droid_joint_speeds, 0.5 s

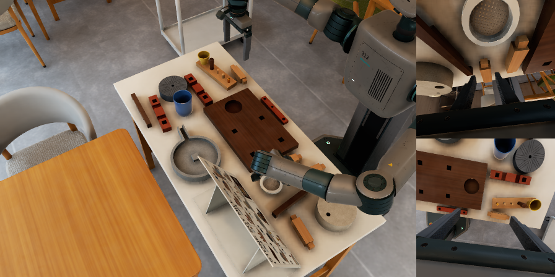R joints 107 77 -80 121 -72 111 -132, 428 -443 277, 0 0 -100, 0 -100 0, 128. L joints 87 18 -103 83 -54 100 -123, 476 78 66, -69 8 -72, -11 -99 0, 49. Torso joints 610. Base. Camera 1102 530 1258, -28 -52 -81, -86 51 -4

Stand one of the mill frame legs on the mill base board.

[0.00, 0.00, 0.00, 0.00, 0.00, 0.00, 0.00, 0.00, -0.12, 0.07, -0.04, 0.23, -0.11, -0.18, 0.11, 0.62, 0.000, 0.000, 0.000, 0.000]
